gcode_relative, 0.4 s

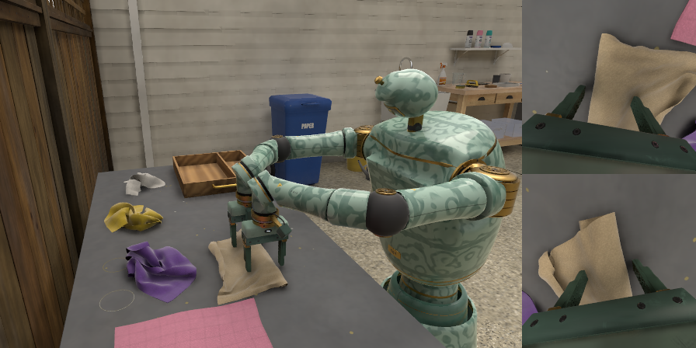R 609 -96 23, 0 1 -100, -100 0 0, 78. L 606 34 23, 0 0 -100, 100 -1 0, 79. Base. Camera 886 816 563, -31 -89 -33, -94 33 0

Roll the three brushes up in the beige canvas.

T1 G91 G1 X0.6 Y-0.3 Z-5.6 A0.0 B0.0 C0.3 S77.9
T2 G91 G1 X0.3 Y-0.2 Z-5.3
